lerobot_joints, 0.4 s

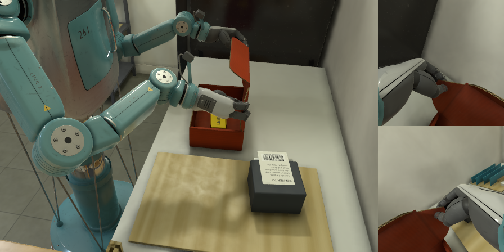R joints 45 33 -71 110 -18 -65 152, 554 -73 192, 63 65 -43, 72 -70 0, 0, tips 13 39 122, 20 51 123, 3 55 124. L joints 2 2 5 119 5 -46 71, 533 239 192, 71 -56 -43, -62 -78 0, 0, tips 14 -42 123, 23 -53 124, 4 -58 125. Torso joints 367. Base. Camera 548 -770 675, -15 76 -63, 98 19 -1
{"right_j1.pos": 45.5, "right_j2.pos": 33.3, "right_j3.pos": -71.3, "right_j4.pos": 110.0, "right_j5.pos": -17.7, "right_j6.pos": -65.4, "right_j7.pos": 151.7, "right_grip.pos": 0, "right_thumb_x.pos": 13.4, "right_thumb_y.pos": 38.9, "right_thumb_z.pos": 122.1, "right_index_x.pos": 20.2, "right_index_y.pos": 50.5, "right_index_z.pos": 123.4, "right_middle_x.pos": 3.2, "right_middle_y.pos": 55.5, "right_middle_z.pos": 124.3, "left_j1.pos": 1.9, "left_j2.pos": 1.7, "left_j3.pos": 4.9, "left_j4.pos": 119.1, "left_j5.pos": 5.4, "left_j6.pos": -46.4, "left_j7.pos": 71.2, "left_grip.pos": 0, "left_thumb_x.pos": 14.4, "left_thumb_y.pos": -41.7, "left_thumb_z.pos": 122.7, "left_index_x.pos": 23.4, "left_index_y.pos": -52.8, "left_index_z.pos": 123.5, "left_middle_x.pos": 3.6, "left_middle_y.pos": -57.9, "left_middle_z.pos": 124.8, "t1.pos": 367.0, "forward.pos": 0.0, "left.pos": 0.0, "turn_left.pos": 0.0}

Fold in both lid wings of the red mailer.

{"right_j1.pos": 43.9, "right_j2.pos": 33.0, "right_j3.pos": -72.0, "right_j4.pos": 113.0, "right_j5.pos": -19.5, "right_j6.pos": -68.7, "right_j7.pos": 151.8, "right_grip.pos": 0, "right_thumb_x.pos": 19.4, "right_thumb_y.pos": 65.9, "right_thumb_z.pos": 109.0, "right_index_x.pos": 19.6, "right_index_y.pos": 34.0, "right_index_z.pos": 115.0, "right_middle_x.pos": 4.4, "right_middle_y.pos": 44.6, "right_middle_z.pos": 118.8, "left_j1.pos": -1.4, "left_j2.pos": 3.0, "left_j3.pos": 2.2, "left_j4.pos": 122.5, "left_j5.pos": 2.0, "left_j6.pos": -46.5, "left_j7.pos": 75.9, "left_grip.pos": 0, "left_thumb_x.pos": 21.4, "left_thumb_y.pos": -69.7, "left_thumb_z.pos": 107.7, "left_index_x.pos": 20.0, "left_index_y.pos": -37.7, "left_index_z.pos": 115.5, "left_middle_x.pos": 4.6, "left_middle_y.pos": -44.8, "left_middle_z.pos": 117.9, "t1.pos": 367.0, "forward.pos": 0.0, "left.pos": 0.0, "turn_left.pos": 0.0}
